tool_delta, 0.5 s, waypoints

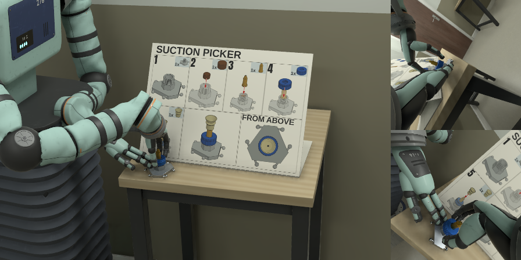R -128 788 1411, 1 100 0, 29 -1 96, 39, tips 13 13 104, 20 65 106, 5 65 105. L -221 842 1458, 18 97 18, -93 11 35, 25, tips 47 -87 63, 22 -121 81, 4 -129 86. Base. Camera 827, -2 45 89, 100 5 0

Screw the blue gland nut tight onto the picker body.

R499500501500500500491t501506500i500495500m500496500 L501505517488498503485i504529520m503516513 B500500500
